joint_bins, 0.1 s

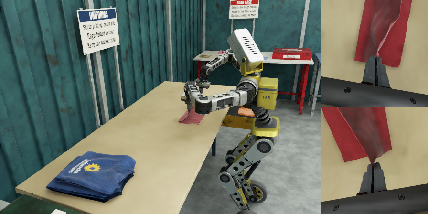R joints 120 44 -119 116 95 -68 -23, 431 -167 930, 21 3 -98, 98 1 21, 2. L joints 90 56 -85 119 93 -69 -29, 420 128 937, 19 -39 -90, -98 0 -21, 2. Torso joints 346. Base. Camera -108 1711 1620, 40 -84 -37, -91 -41 -5

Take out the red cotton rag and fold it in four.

131 128 123 132 127 132 132 1 127 128 126 132 124 128 132 7 127 128 128 128
